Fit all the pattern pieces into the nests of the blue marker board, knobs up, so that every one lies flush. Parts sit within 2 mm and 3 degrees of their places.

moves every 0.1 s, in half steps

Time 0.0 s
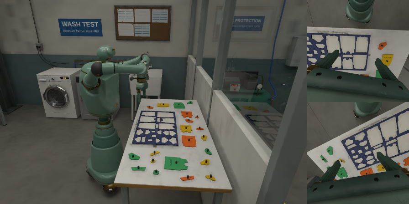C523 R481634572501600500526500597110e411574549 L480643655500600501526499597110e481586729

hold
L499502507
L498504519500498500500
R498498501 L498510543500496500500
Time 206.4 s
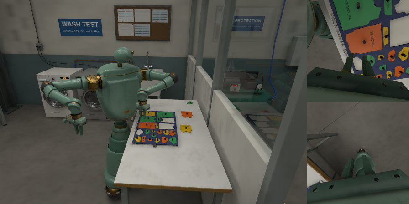C523 R375683529500600500406500535026e315612567 L480690603501600500586499450026e543610630

B467524511
B475519509
B482514507
B491507503
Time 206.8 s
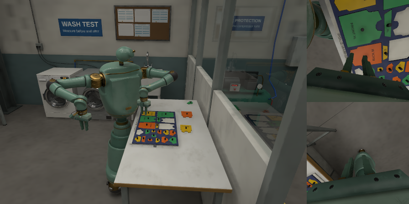C523 R379683542500600500405500533026e318612578 L482690619501600500588499452026e544610647

hold
hold
hold
hold
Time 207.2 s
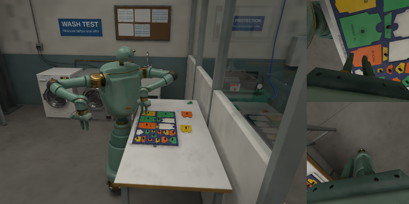C523 R379684543500600500405500533026e318612579 L482690620501600500588499452026e544610649

hold
hold
L502500500
L512500506500502500500
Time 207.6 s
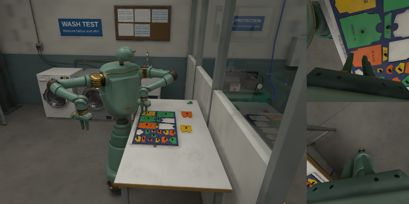C523 R379684543500600500405500533026e318612579 L482690620501600500588499452026e544610649

L528504514500504500500
L557508526500508500500
L584512536500512500500
L607514547500514500500
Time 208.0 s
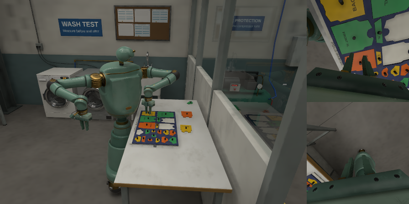C523 R379684543500600500405500533026e318612579 L493691624500600500585500447026e552612661

L619514552500516498500
L628516556500516498500
L628518555500518498500
L628518555501518498500
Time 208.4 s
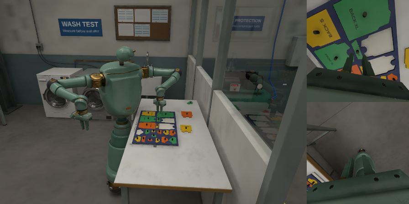C523 R379683543500600500405500533026e318612579 L519695635500600499578500437026e559615692

L628516555501518498500
L630510556501516498500
L628504555500516500500
L630500554500518500500
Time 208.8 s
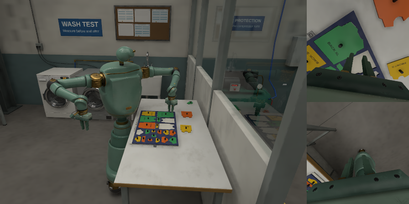C523 R379683543500600500405500533026e318612579 L547697646499600499569500428026e557617715

L627500553501518498500
L628500555501516498500
L623502553500516498500
L607508545500514498500
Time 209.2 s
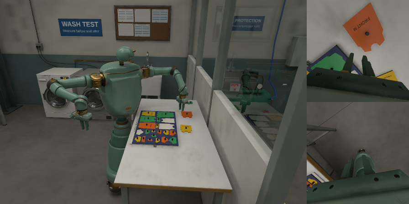C523 R379683543500600500405500533026e318612579 L573697657499600499560500420026e554617723

L588514535500512498500
L554520520
L527522508500504498500
L509520502
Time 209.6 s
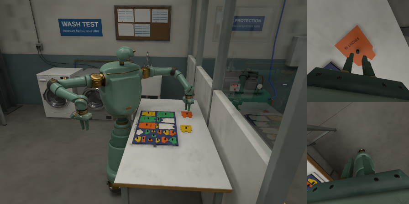C523 R379683543500600500405500533026e318612579 L586701662499600499555500416026e554618722

L502514500
L500508500
hold
L500500498
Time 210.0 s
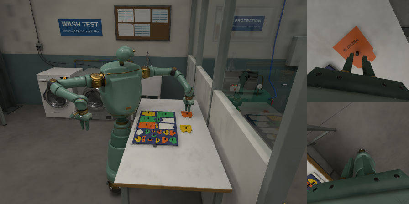C523 R379683543500600500405500533026e318612579 L587704662499600499554499416026e554619722

hold
hold
hold
L499508502
L497518503
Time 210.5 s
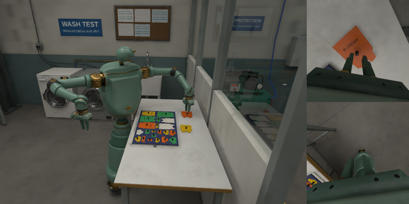C523 R379683543500600500405500533026e318612579 L587704662500600498554499416026e554619721

L498524500e507500484
L500526500
L500520500500500500500
L499514502
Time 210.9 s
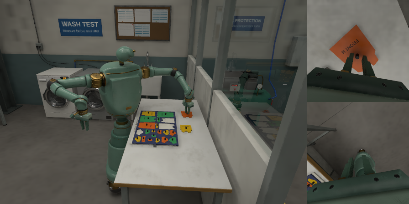C523 R379683543500600500405500533026e318612579 L586709662499600499554499416026e555619719

L499506502
L500502500
hold
hold
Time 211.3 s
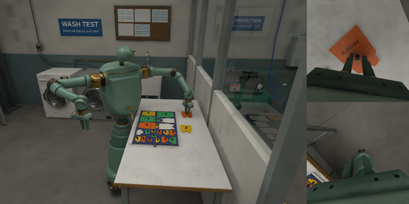C523 R379683543500600500405500533026e318612579 L586710662499600499554499416026e555620718

L498500500500500500474
hold
hold
hold
L500496500
